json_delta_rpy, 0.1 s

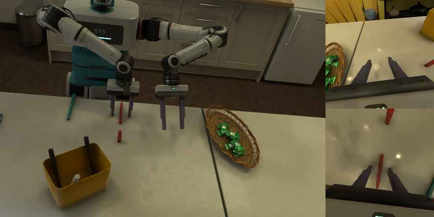R 391 120 912, 0 0 -100, 0 -100 0, 62. L 531 329 987, 69 11 -71, 15 -99 0, 64. Camera 1456 103 1855, -76 14 -64, 6 99 15

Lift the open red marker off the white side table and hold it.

{"right": {"position": {"x": 0.0, "y": 0.0, "z": -0.3}, "grip": 0.27}}
